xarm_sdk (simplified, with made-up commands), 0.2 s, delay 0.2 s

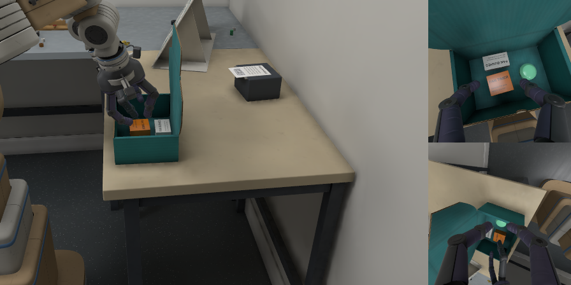R 453 -156 151, 26 25 -93, -94 -17 -31, 26, tips 0 -21 146, 0 21 147. L 453 28 84, 47 -8 -88, -18 -98 0, 72, tips 0 45 146, 0 -44 147. Base. Camera 446 -1065 636, 16 84 -52, 99 -16 5
right.set_servo_cartesian([452.7, -155.6, 151.1, -161.9, 10.7, -76.4])
right.set_gripper_position(172)
right.move_thumb(0.0, -21.4, 145.9)
right.move_index(0.0, 20.7, 147.0)
left.set_servo_cartesian([452.9, 27.7, 84.2, -179.8, -28.3, -10.7])
left.set_gripper_position(487)
left.move_thumb(0.0, 44.8, 146.1)
left.move_index(0.0, -44.1, 146.8)
base.move(0.0, 0.0, 0.0)

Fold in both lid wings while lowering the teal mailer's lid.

right.set_servo_cartesian([452.8, -155.7, 151.0, -161.9, 10.6, -76.4])
right.move_thumb(0.0, -21.3, 145.9)
right.move_index(0.0, 21.2, 146.4)
left.set_servo_cartesian([452.7, 27.6, 103.5, -179.7, -28.2, -10.8])
left.move_thumb(0.0, 45.2, 146.1)
left.move_index(0.0, -44.7, 146.8)
base.move(-0.1, 0.0, 0.0)
